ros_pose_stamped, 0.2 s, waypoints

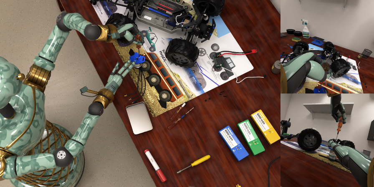R 335 321 776, -21 70 -69, 58 65 48, 24, tips 46 87 63, 22 120 81, 4 128 87. L 420 394 961, 78 -15 -60, -8 -99 15, 0, tips 13 -35 103, 14 -42 104, 6 -39 51. Camera 682 -334 2443, -13 34 -93, 95 31 -2
right_pose: {position: {x: 0.3345, y: 0.3213, z: 0.7758}, orientation: {x: -0.249, y: -0.884, z: -0.334, w: 0.213}}
right_gripper: {position: 0.0243}
right_thumb: {thumb_x: 0.0463, thumb_y: 0.0873, thumb_z: 0.0626}
right_index: {index_x: 0.0224, index_y: 0.1205, index_z: 0.0814}
right_middle: {middle_x: 0.0037, middle_y: 0.1278, middle_z: 0.0871}
left_pose: {position: {x: 0.4201, y: 0.3940, z: 0.9610}, orientation: {x: 0.895, y: -0.005, z: 0.439, w: 0.084}}
left_gripper: {position: 0.0000}
left_thumb: {thumb_x: 0.0126, thumb_y: -0.0350, thumb_z: 0.1029}
left_index: {index_x: 0.0143, index_y: -0.0424, index_z: 0.1038}
left_middle: {middle_x: 0.0056, middle_y: -0.0387, middle_z: 0.0514}

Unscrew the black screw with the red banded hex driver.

right_pose: {position: {x: 0.3335, y: 0.3214, z: 0.7743}, orientation: {x: -0.250, y: -0.884, z: -0.331, w: 0.216}}
right_gripper: {position: 0.0232}
right_thumb: {thumb_x: 0.0464, thumb_y: 0.0872, thumb_z: 0.0626}
right_index: {index_x: 0.0225, index_y: 0.1204, index_z: 0.0815}
right_middle: {middle_x: 0.0007, middle_y: 0.1251, middle_z: 0.0899}
left_pose: {position: {x: 0.4193, y: 0.3925, z: 0.9605}, orientation: {x: 0.892, y: -0.074, z: 0.430, w: 0.118}}
left_thumb: {thumb_x: 0.0148, thumb_y: -0.0581, thumb_z: 0.0909}
left_index: {index_x: 0.0177, index_y: -0.0261, index_z: 0.0957}
left_middle: {middle_x: 0.0055, middle_y: -0.0379, middle_z: 0.0528}
